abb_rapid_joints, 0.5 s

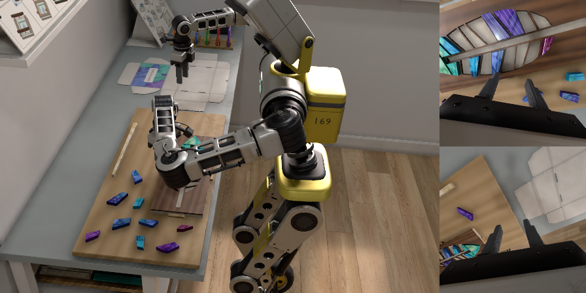R joints 102 80 -105 106 92 -87 -137, 389 -402 169, 0 0 -100, -29 -96 0, 45. L joints 69 14 -83 95 -110 94 49, 398 -2 84, 0 0 -100, 50 86 0, 54. Torso joints 429. Base. Camera 180 1257 1097, 3 -80 -60, -100 -6 3
T_ROB_R: MoveAbsJ [102.2,79.6,-104.6,106.0,91.5,-86.8,-137.1], vmax, fine, tool0;
T_ROB_R: g_MoveTo 45.2;
T_ROB_L: MoveAbsJ [69.3,14.2,-82.7,95.1,-109.7,93.7,48.8], vmax, fine, tool0;
T_ROB_L: g_MoveTo 54.2;
Set_torso [429.0];
Set_base [0.0,0.0,0.0];

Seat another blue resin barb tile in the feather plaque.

T_ROB_R: MoveAbsJ [102.2,79.5,-104.6,106.0,91.5,-86.9,-137.0], vmax, fine, tool0;
T_ROB_L: MoveAbsJ [65.4,30.8,-74.4,96.4,-110.4,95.0,88.8], vmax, fine, tool0;
Set_base [-0.1,0.0,0.0];
